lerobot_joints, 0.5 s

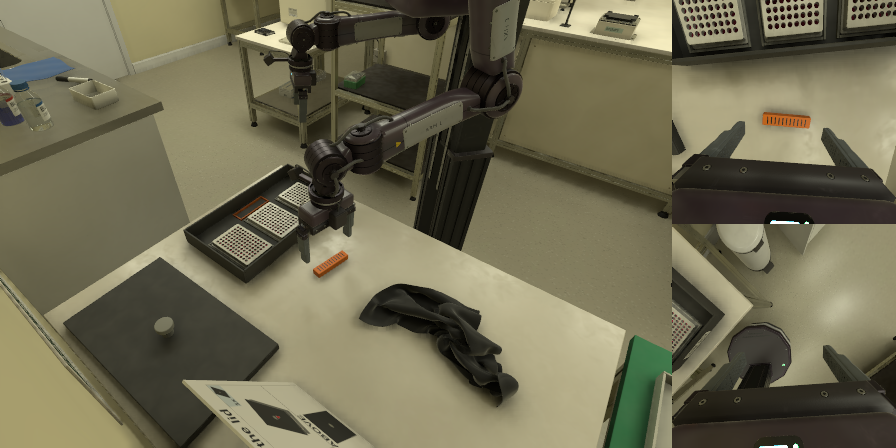R joints -30 -1 3 119 -9 -85 6, 309 -228 142, 7 0 -100, 0 -100 0, 110. L joints -21 -4 12 103 -4 -81 -69, 324 283 73, 0 0 -100, -87 -50 0, 110. Torso joints 945. Base. Camera 429 866 671, -15 -72 -67, -98 21 0
{"right_j1.pos": -30.3, "right_j2.pos": -1.2, "right_j3.pos": 3.0, "right_j4.pos": 119.4, "right_j5.pos": -9.4, "right_j6.pos": -85.1, "right_j7.pos": 6.0, "right_grip.pos": 100, "left_j1.pos": -21.3, "left_j2.pos": -4.1, "left_j3.pos": 12.2, "left_j4.pos": 102.6, "left_j5.pos": -3.7, "left_j6.pos": -80.7, "left_j7.pos": -69.1, "left_grip.pos": 100, "t1.pos": 944.8, "forward.pos": 0.0, "left.pos": 0.0, "turn_left.pos": 0.0}

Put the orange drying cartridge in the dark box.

{"right_j1.pos": -30.4, "right_j2.pos": -1.1, "right_j3.pos": 3.0, "right_j4.pos": 119.4, "right_j5.pos": -9.4, "right_j6.pos": -85.0, "right_j7.pos": 6.0, "right_grip.pos": 100, "left_j1.pos": -20.7, "left_j2.pos": -5.0, "left_j3.pos": 13.0, "left_j4.pos": 96.2, "left_j5.pos": -0.2, "left_j6.pos": -74.9, "left_j7.pos": -73.8, "left_grip.pos": 100, "t1.pos": 945.5, "forward.pos": 0.1, "left.pos": 0.1, "turn_left.pos": 0.0}
